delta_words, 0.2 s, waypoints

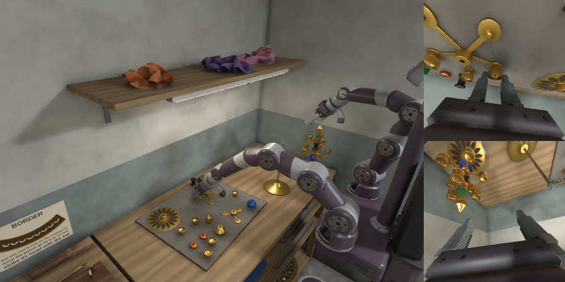R 538 465 1241, -34 79 51, -83 0 -55, 94. L -66 796 1050, -50 79 34, -57 0 -82, 30. Base. Camera 843, 1 43 90, 100 -2 0

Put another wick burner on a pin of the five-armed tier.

R right 0 L down 1 open 15 B500500500
